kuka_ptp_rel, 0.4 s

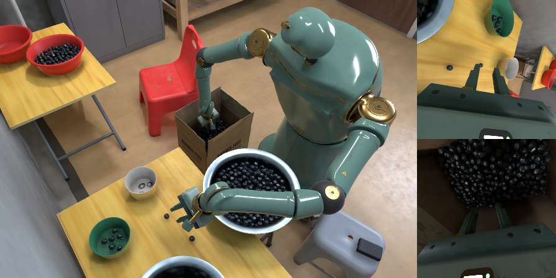R joints 63 57 -123 72 -129 28 -41, 249 -497 231, -25 -14 -96, 96 -11 -24, 40. L joints 108 20 -79 63 -112 62 -151, 808 46 663, 38 -50 -78, -1 -85 53, 30. Torso joints 15. Camera 1017 454 1580, -40 -50 -77, -79 61 2

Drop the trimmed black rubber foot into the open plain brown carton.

R: PTP_REL {A1 3.97, A2 6.89, A3 0.22, A4 9.82, A5 -4.31, A6 3.69, A7 0.47}
